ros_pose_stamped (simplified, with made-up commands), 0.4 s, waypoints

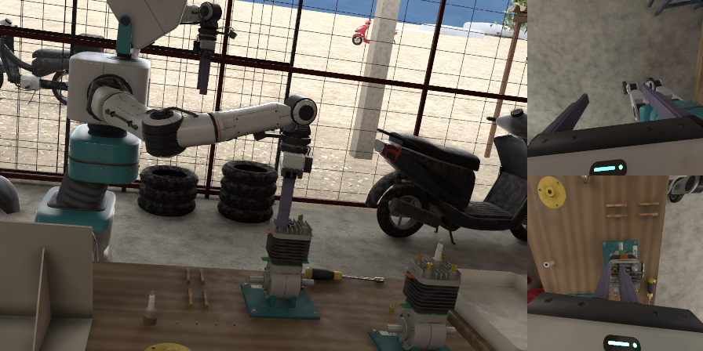R 476 -483 223, 0 0 -100, 19 98 0, 17. L 324 299 416, 0 0 -100, 0 -100 0, 128. Base. Camera 152 -1718 638, 20 95 -24, 98 -17 14
right_pose: {position: {x: 0.4760, y: -0.4831, z: 0.2228}, orientation: {x: -0.095, y: -0.995, z: -0.001, w: 0.002}}
right_gripper: {position: 0.0174}
left_pose: {position: {x: 0.3241, y: 0.2989, z: 0.4162}, orientation: {x: 1.000, y: 0.000, z: 0.000, w: 0.000}}
left_gripper: {position: 0.1280}
base: {forward: 0.0000, left: 0.0000, turn_left: 0.000}

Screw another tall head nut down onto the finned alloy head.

right_pose: {position: {x: 0.4761, y: -0.4831, z: 0.2228}, orientation: {x: 0.229, y: -0.973, z: 0.000, w: 0.002}}
right_gripper: {position: 0.0003}
left_pose: {position: {x: 0.3237, y: 0.2990, z: 0.4164}, orientation: {x: 1.000, y: 0.000, z: 0.000, w: 0.000}}
base: {forward: 0.0002, left: 0.0000, turn_left: 0.000}
